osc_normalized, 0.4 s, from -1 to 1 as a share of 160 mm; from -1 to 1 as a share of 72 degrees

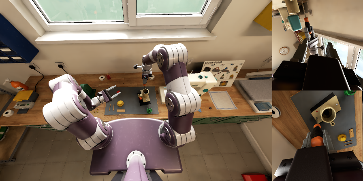R 487 -86 261, 1 0 -100, -97 22 -1, 31. L 394 145 263, 60 -80 -7, 76 54 35, 54. Base. Camera 11 0 889, 52 -1 -86, -2 -100 0

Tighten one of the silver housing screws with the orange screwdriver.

[-0.017, -0.008, 0.005, -0.004, -0.005, 0.551, 0.99, 0.000, 0.000, 0.000, 0.000, 0.000, 0.000, -0.15, 0.000, 0.000, 0.000]
